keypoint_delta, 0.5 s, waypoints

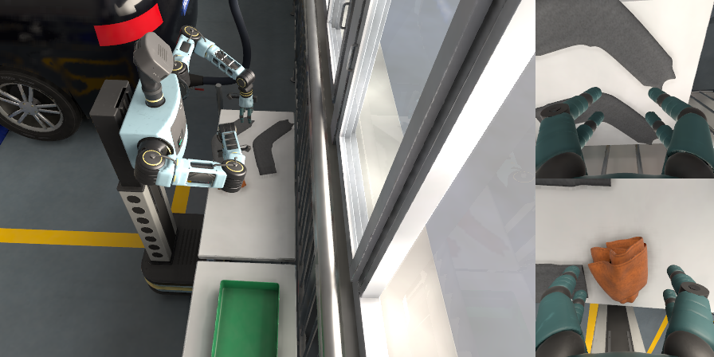R -135 1381 1125, 4 99 -13, 20 -14 -97, 111, tips 19 -65 132, 19 62 133, -19 63 133, -19 -63 132. L -78 1337 1437, 0 100 0, 9 0 100, 58, tips 19 37 131, 19 -37 131, -19 -37 131, -19 37 131. Base. Camera 1462, 1 79 62, 100 -2 0

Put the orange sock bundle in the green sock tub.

R512504462498485539486521525t500498499i500504498m500504498r500496499 L500500500500500505499500496t500501499i500500500m500500500r500500500 B500500500
